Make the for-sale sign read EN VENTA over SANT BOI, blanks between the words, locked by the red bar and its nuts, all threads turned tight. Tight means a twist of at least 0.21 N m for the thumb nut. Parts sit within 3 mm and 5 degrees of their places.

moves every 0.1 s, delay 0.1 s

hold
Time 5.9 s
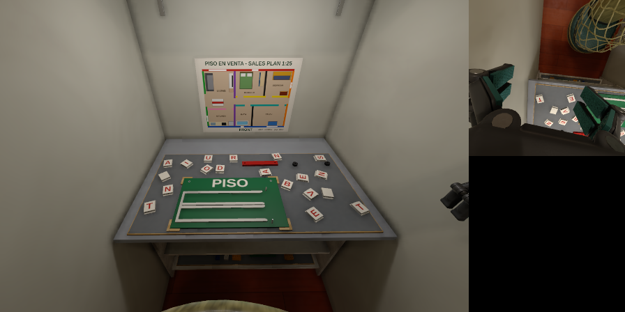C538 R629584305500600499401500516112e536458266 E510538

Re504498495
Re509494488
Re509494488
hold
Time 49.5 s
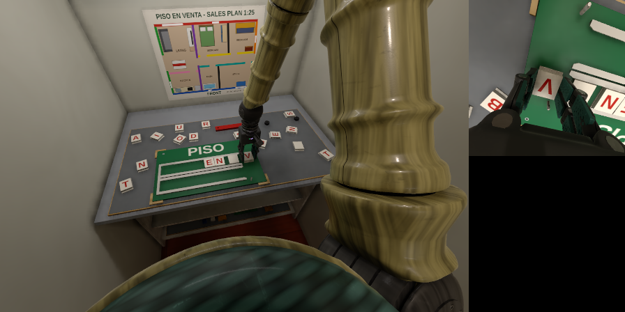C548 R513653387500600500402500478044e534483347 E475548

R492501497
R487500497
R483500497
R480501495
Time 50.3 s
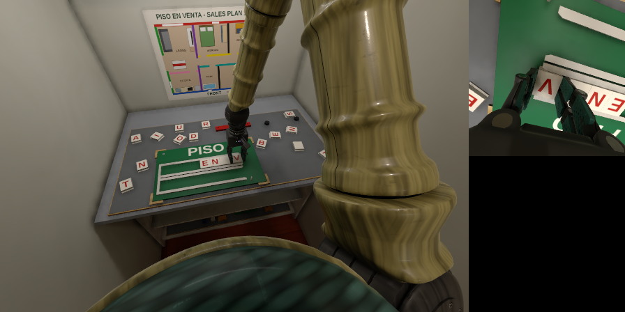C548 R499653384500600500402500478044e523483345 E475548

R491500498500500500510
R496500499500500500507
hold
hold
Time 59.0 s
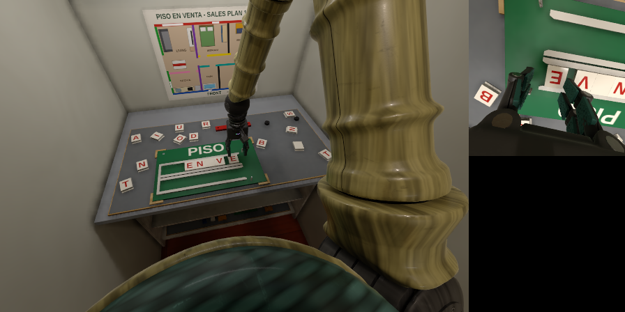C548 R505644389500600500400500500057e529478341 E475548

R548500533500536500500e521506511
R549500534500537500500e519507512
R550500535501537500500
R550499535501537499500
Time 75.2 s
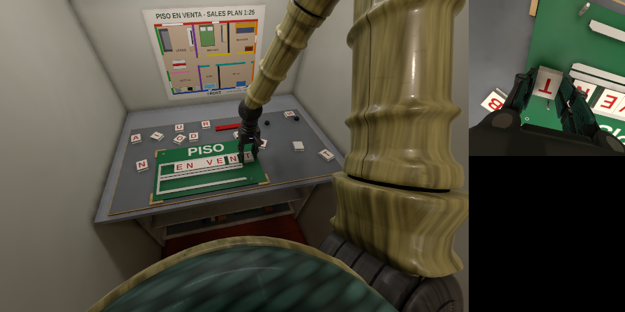C548 R513653387501600500402501479044e549486351 E475548

R491501498e495501501
R488501497e492501501
R484501496e488500501
R480501495501500500500e482500500
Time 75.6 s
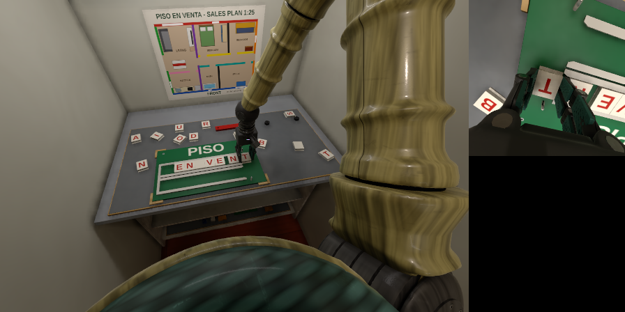C548 R509653386500600500402500479044e546486351 E475548

R477500495e482500500
R477500495e483501500
R480501495e484501500
R486501497e487500499
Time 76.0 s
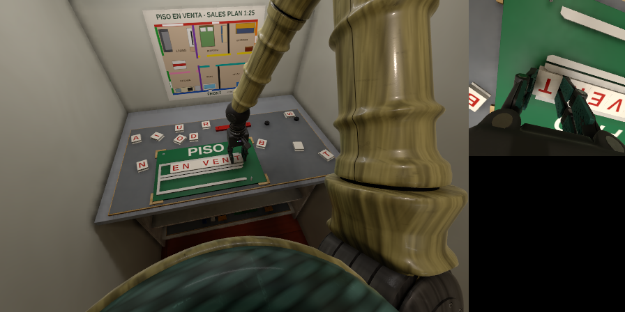C548 R499653384500600500402500479044e539486351 E475548

R491500498500500500510e491500499
R495500499500500500507e495500499
Re497500499
hold
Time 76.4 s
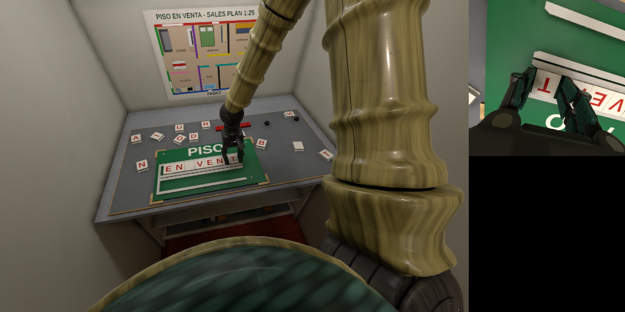C548 R496653383500600500402500479051e537486351 E475548

hold
hold
hold
R500495500
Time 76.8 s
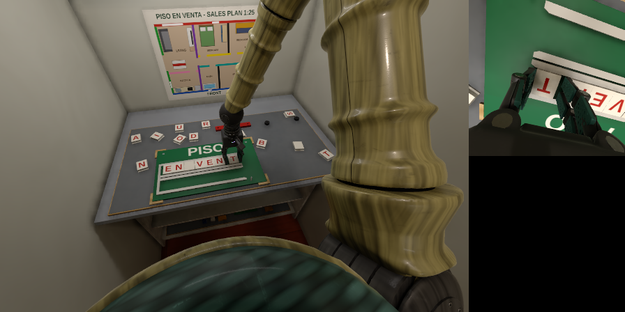C548 R496653383500600500402500479051e537486350 E475548

R500489500
R497483500
R492481501500499500506
R481485505
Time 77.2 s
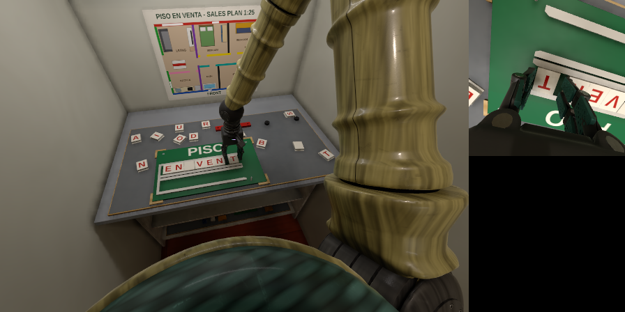C548 R495648384500600500402500479051e539482347 E475548

R468490510500499500500
R454495514500498500500
R444498517500497500500
R439500517500497500500e469519513
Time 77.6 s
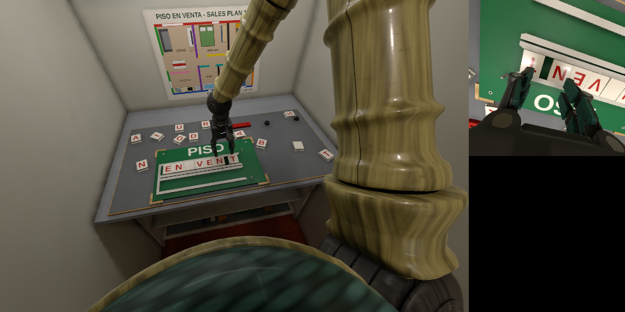C548 R480644388500600500403500476057e531485349 E475548

R438500518500497500500
R438500518
R438500518500498501500
R437500518500497501500
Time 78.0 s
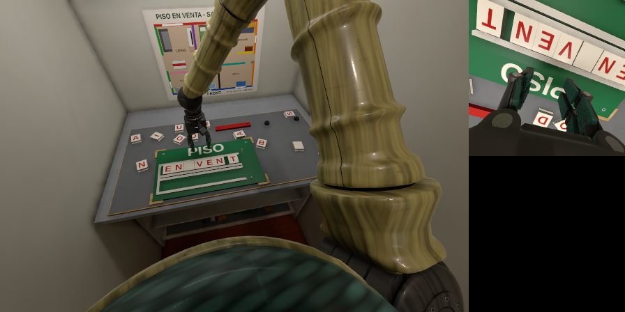C548 R453644396501600500404501473057e516495354 E475548

R437500518501497501500e466526509
R437500518501497501500
R438500518501497501500
R437501518500497501500
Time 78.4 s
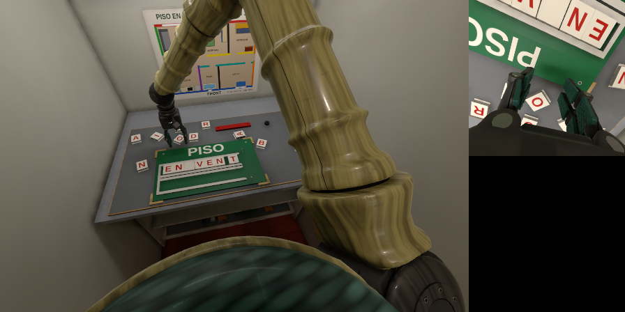C548 R426644403500600500405500468057e500507357 E475548

R437501519500497501500
R438502519501497501500
R438504519e460544500
R438508517501498500500e459552499
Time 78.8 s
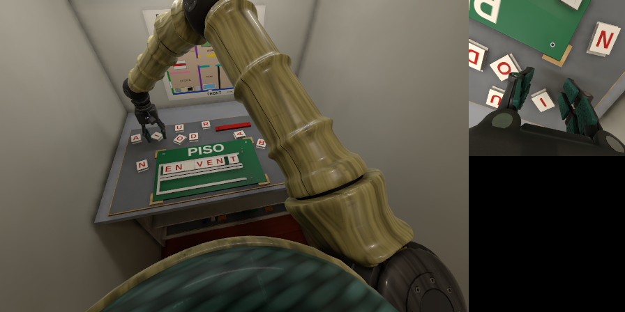C548 R399645411500600499407500465057e483524357 E475548

R441513517501497500500
R450515514501497501500
R462515511
R477511508501499501500
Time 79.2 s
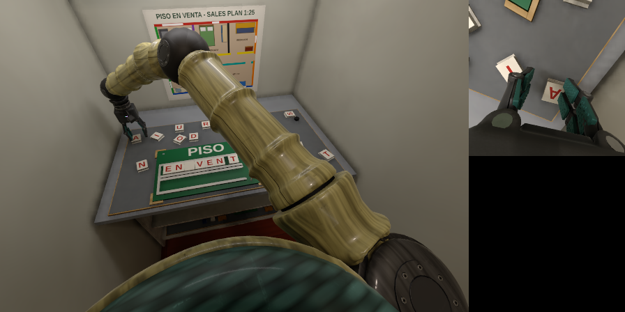C548 R377650417501600499408500461057e467548355 E475548

R489508504
R497504503
hold
R500500500
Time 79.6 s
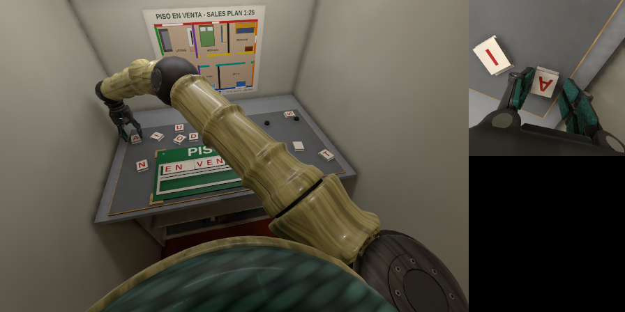C548 R372653419500600499408500461057e464553354 E475548

hold
hold
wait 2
R501500500
hold
